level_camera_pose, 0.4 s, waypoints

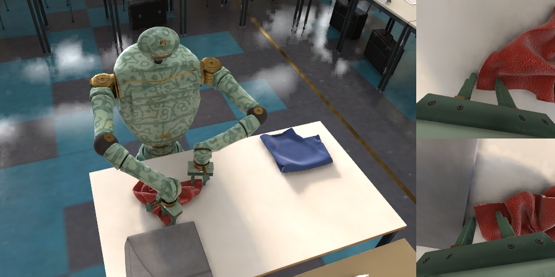R -110 1336 885, -4 100 4, -70 -6 71, 45. L 10 1335 1075, -6 100 0, -100 -6 -4, 42. Base. Camera 2150, 3 70 71, 100 -4 0
R472834471496600504430494571045 L502834519494600500400494496042 B500500500

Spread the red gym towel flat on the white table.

R472835472494600506430492571031 L502835519492600500400492496031 B500499499
